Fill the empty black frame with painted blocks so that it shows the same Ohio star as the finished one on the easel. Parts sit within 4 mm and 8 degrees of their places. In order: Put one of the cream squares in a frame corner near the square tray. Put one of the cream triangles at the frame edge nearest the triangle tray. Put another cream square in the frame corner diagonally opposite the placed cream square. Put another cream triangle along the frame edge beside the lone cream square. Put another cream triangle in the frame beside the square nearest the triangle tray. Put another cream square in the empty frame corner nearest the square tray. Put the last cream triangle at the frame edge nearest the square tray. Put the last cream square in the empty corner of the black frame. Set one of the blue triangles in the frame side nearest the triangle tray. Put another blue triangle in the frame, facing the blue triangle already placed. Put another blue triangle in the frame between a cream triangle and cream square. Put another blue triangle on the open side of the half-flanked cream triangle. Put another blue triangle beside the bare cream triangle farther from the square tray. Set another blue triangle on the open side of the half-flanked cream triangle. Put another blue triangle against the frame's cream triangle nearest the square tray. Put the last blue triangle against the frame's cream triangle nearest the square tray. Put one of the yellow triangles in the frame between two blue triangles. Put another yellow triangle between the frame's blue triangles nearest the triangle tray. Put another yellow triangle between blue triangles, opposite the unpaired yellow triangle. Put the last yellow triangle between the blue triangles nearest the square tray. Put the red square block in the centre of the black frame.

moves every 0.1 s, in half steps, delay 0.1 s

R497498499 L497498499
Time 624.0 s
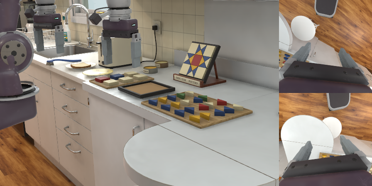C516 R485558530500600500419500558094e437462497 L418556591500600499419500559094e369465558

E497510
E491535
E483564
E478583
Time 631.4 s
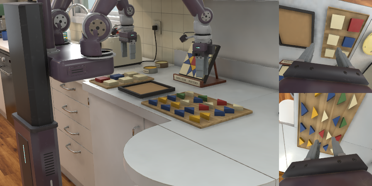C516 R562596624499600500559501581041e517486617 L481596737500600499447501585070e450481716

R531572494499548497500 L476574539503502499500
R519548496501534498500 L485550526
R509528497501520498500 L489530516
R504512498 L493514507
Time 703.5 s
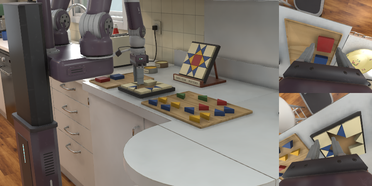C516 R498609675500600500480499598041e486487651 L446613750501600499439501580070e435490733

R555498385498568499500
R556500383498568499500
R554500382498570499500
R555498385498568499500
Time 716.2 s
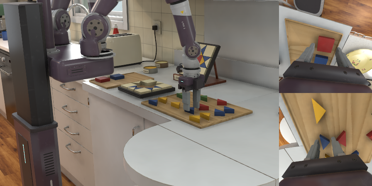C516 R547620611500600500581500558041e520499609 L446613750500600499439501580070e435490733

hold
R498498499
hold
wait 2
R498484499
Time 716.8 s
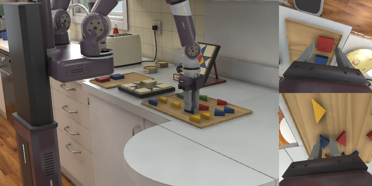C516 R547620611500600500581500558027e520498609 L446613750500600499439501580070e435490733

R499470502
R494458508500496500500
R492454519500490500500
R487458537500482500500
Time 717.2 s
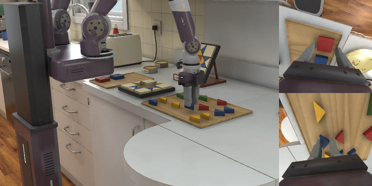C516 R546614612500600500580499560027e516492610 L446613750500600499439501580070e435490733

R480466557500474500500
R473480578500464500500
R466492596500454500500
R463498610500446500500
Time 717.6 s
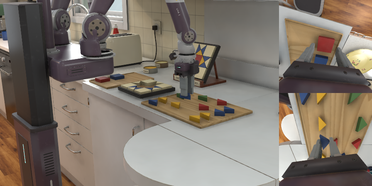C516 R542608625501600500565500576028e511488621 L446613750500600499439501580070e435490733

R459500620502442501500
R458500624502440501500
R457500626502440501500
R457500626502440501500
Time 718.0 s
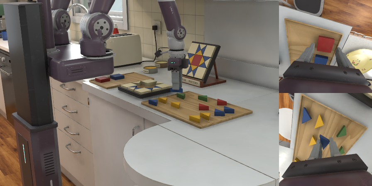C516 R534608651501600499529501596027e505489637 L446613750500600499439501580070e435490733

R458500624502440501500
R458500624502440501500
R458500624503440502500
R461500617503442502500
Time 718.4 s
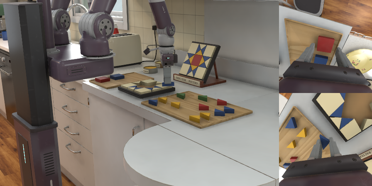C516 R525608677501600499485501599027e498493652 L446613750500600499439501580070e435490733

R465500607502448501500
R471502589502458501500
R475506568502466501500
R484512545502478501500
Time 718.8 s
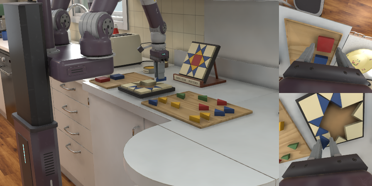C516 R518609698500600499452501588027e494498662 L446613750500600499439501580070e435490733

R492516526503486499500
R498514511
R499508502502498501500
hold
